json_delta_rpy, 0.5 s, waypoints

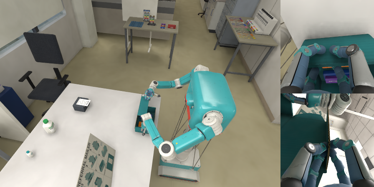R 472 -51 1099, 23 97 6, 48 -16 86, 0, tips 0 -5 122, 11 0 121, 0 8 122, -6 0 122. L 441 152 938, -3 -16 -99, 79 60 -12, 13, tips 0 15 121, 13 0 122, 0 -12 122, -9 0 122. Base. Camera 415 871 2097, 9 -70 -71, -99 -14 2

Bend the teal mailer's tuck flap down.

{"right": {"position": {"x": 2.5, "y": -0.3, "z": -14.7}, "rotation": {"roll": 0.6, "pitch": -22.1, "yaw": 0.0}, "thumb": {"thumb_x": -1.0, "thumb_y": 27.8, "thumb_z": -24.8}, "index": {"index_x": -29.9, "index_y": 0.0, "index_z": -24.4}, "middle": {"middle_x": -2.0, "middle_y": -35.0, "middle_z": -32.0}, "ring": {"ring_x": 37.0, "ring_y": 0.0, "ring_z": -40.0}}, "left": {"position": {"x": -0.3, "y": 0.3, "z": -1.3}, "rotation": {"roll": -0.9, "pitch": 0.0, "yaw": 0.1}, "grip": 0.00, "thumb": {"thumb_x": 1.0, "thumb_y": -24.9, "thumb_z": -17.0}, "index": {"index_x": -37.0, "index_y": 3.0, "index_z": -33.0}, "middle": {"middle_x": 4.0, "middle_y": 34.0, "middle_z": -30.6}, "ring": {"ring_x": 33.2, "ring_y": 4.0, "ring_z": -29.7}}, "base": {"forward": 0.5, "left": 0.0, "turn_left": 0.0}}
